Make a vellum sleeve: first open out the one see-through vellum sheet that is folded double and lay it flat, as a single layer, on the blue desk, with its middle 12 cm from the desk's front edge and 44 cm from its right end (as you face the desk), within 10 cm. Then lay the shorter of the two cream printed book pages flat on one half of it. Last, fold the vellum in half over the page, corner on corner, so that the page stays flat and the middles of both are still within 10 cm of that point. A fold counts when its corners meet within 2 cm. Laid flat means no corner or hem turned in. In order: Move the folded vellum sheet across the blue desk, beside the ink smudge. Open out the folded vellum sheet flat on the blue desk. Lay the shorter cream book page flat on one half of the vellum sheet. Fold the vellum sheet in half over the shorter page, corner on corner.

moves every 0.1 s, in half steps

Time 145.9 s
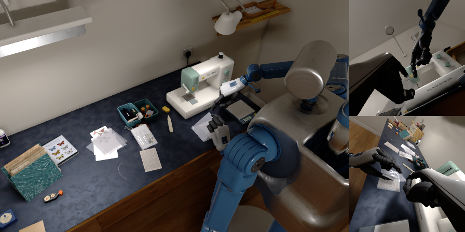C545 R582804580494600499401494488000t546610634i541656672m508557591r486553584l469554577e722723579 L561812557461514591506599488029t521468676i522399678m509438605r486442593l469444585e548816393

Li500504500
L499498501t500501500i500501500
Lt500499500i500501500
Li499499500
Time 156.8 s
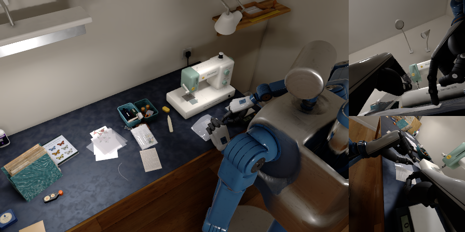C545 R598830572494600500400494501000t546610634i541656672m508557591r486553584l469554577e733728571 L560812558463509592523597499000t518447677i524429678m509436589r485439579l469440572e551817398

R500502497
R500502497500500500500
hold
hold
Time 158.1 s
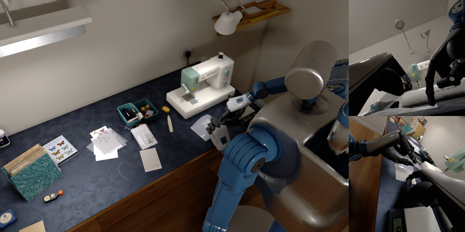C545 R594831574492600500401492491000t546610634i542656672m508557591r486553584l469554577e729728574 L560812558463509592523597499000t518447677i524429678m509436589r485439579l469440572e551817398

R487500510501490499500
R487500510500490497500
R486500508500490497500
R486500508500490497500i499498500
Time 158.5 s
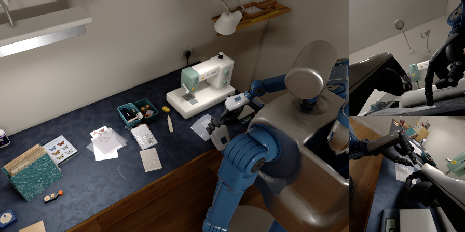C545 R592831577492600499402492484000t546610634i541656672m508557591r486553584l469554577e725728576 L560812558463509592523597499000t518447677i524429678m509436589r485439579l469440572e551817398

R486500508501490499500
R486500508501490499500
R490500507503492497500
R494500503
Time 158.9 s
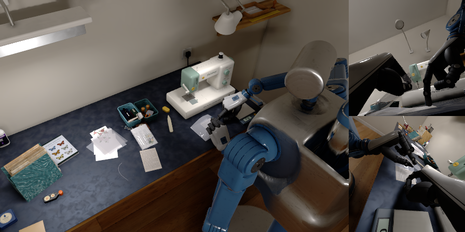C545 R589831578492600498403492477000t546610634i541655672m508557591r486553584l469554577e722729577 L560812558463509592523597499000t518447677i524429678m509436589r485439579l469440572e551817398

Ri499500501
hold
hold
Ri500499500
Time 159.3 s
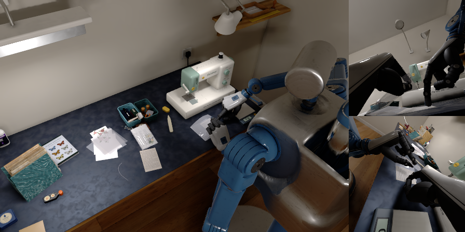C545 R589831578492600499403492476000t546610634i540656673m508557591r486553584l469554577e722729577 L560812558463509592523597499000t518447677i524429678m509436589r485439579l469440572e551817398

R500500500500500497500 L500498500501500499500
L501498499503500494500
L501498499504500493500
L501498499506500492500
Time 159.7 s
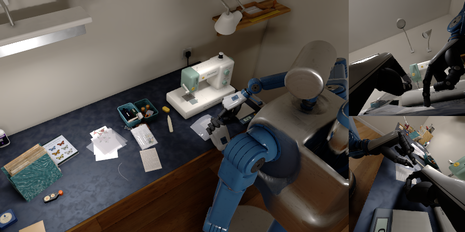C545 R589831579493600498403493476000t546610634i541657672m508557591r486553584l469554577e722729577 L560812558463509593526597501000t518447677i524429678m509436589r485439579l469440572e552817399

Ri500498501 L503498500506500492500
L503498500506500492500
L503498500506500492500
L501498499506500492500
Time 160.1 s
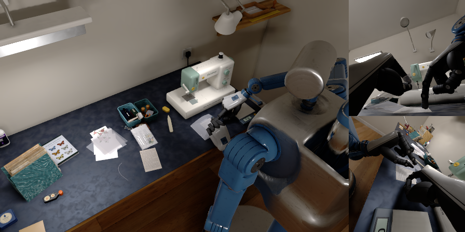C545 R589831579493600498403493476000t546610634i541657672m508557591r486553584l469554577e722729578 L561812559464507593532595505000t518447677i524429678m509436589r485439579l469440572e553817400

L501500499504500493500
hold
L499498499
Ri500497501
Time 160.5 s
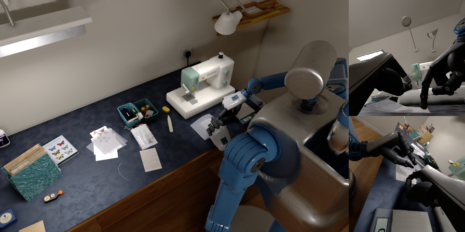C545 R589831579493600498403493476000t546610634i541657672m508557591r486553584l469554577e722729578 L561812559464507593534594506000t518447677i524429678m509436589r485439579l469440572e554817401

hold
hold
R500500497 Lt503496498i500499500m500501503r500501502l501501502
L497498497500498503500t503523501i498468504m500502510r500503508l501501504
L496498496t503541500i497451502m500500511r500502507l502505508
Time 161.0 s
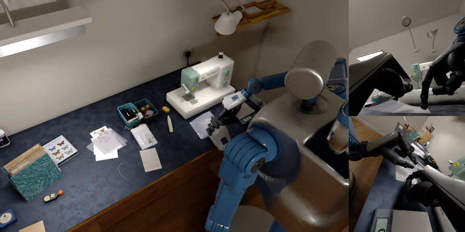C545 R589831579493600498403493476000t546610634i541656672m508557591r486553584l469554577e722729578 L561812559463506593533594507009t521457678i523416681m509438596r486442584l469441575e554817401

L494498494499498501500t501544500i498452501m500499510r500502510l501503509
L493498493497498503500t500528498i499472497m500500508r500501507
L493498493497498503500i500486497r500501506l500499504
L493498493496498504500l500500502
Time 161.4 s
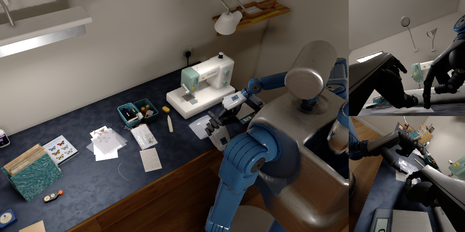C545 R589831579493600498403493477000t546610634i541656672m508557591r486553584l469554577e722729577 L560812558462507592532595505065t521493677i521376679m509438605r486443593l470444583e554817400

L492498491496496504500t500501500r500500501
L492498491497496506500
L492498491499496504500
L490498493499496504500
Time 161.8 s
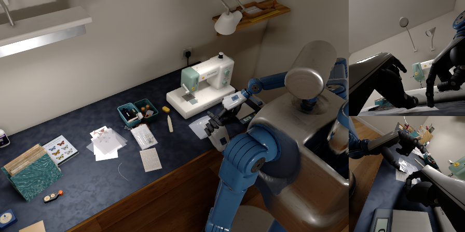C545 R589831579493600498403493477000t546610634i541656672m508557591r486553584l469554577e722729578 L558812557459508591528596504068t521494677i521373678m509438606r486443594l469444584e554817398

L490498493497496503500
L490498493496498504500
L490498493496498504500e492498497
L490498493497496506500e492498500
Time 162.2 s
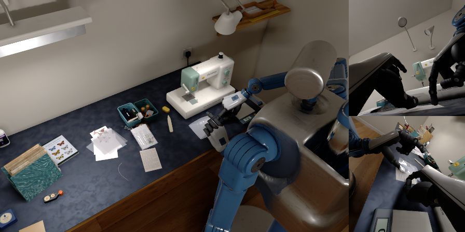C545 R589831578493600498403493477000t546610634i541656672m508557591r486553584l469554577e722729577 L556812556457510590525597501068t521494677i521373678m509438606r486443594l469444584e553817396

L492498494499496504500
L490498493496496504500
L492498491496498504500
L492498491496498504500
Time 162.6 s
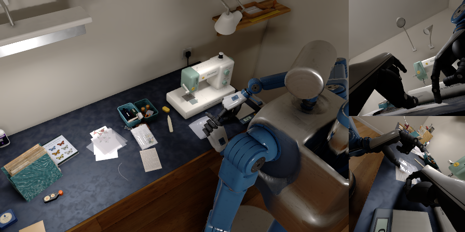C545 R589831579493600498403492476000t546610634i541656672m508557591r486553584l469554577e722729577 L554812555455511589522598499068t521494677i521373678m509438606r486443594l469444584e553817395

L492498491499496504500
L490498493499496504500
L492498494496496504500
L490500493496496504500
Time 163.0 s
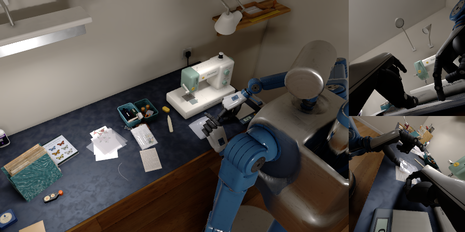C545 R589831579493600498403492477000t546610634i541656672m508557591r486553584l469554577e722729577 L552812554452512587519598497068t521494677i521373678m509438606r486443594l469444584e553817394

L492498491497496503500
L492498491499498504500
Ri500497502 L490496493497498506500
L490498493497496506500
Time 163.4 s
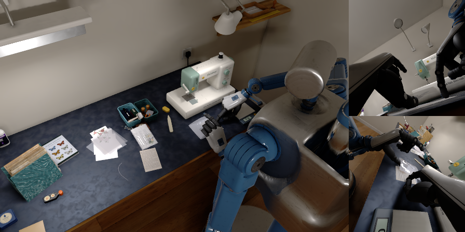C545 R589831579493600498403492477000t546610634i541656673m508557591r486553584l469554577e722729577 L550812552450512586516599496068t521494677i521373678m509438606r486443594l469444584e552816392

L490498493496496504500
L493498493497496503500
Ri500498500 L492498494497498503500
L493498493497498506500
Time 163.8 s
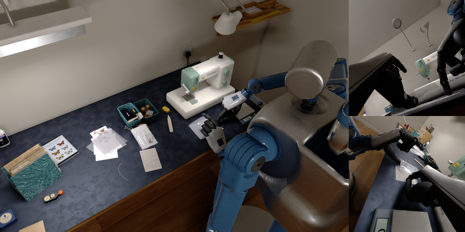C545 R589831579492600498403492477000t546610634i541656673m508557591r486553584l469554577e722729577 L548812551448513584514599493068t521494677i521373678m509438606r486443594l469444584e553816391

L490498493497496506500
L490498493496496504500
L490498493497496503500
L492498491496496504500
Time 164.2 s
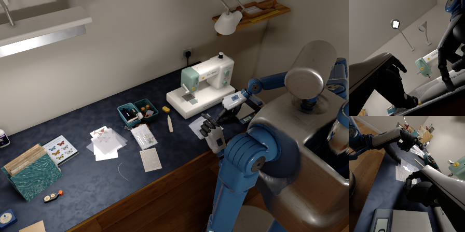C545 R589831579493600498403492477000t546610634i541656672m508557591r486553584l469554577e722729577 L546812550445513583511599491068t521494677i521373678m509438606r486443594l469444584e553816390

L492498491
L492498491499498504500
L490500493497498506500
hold
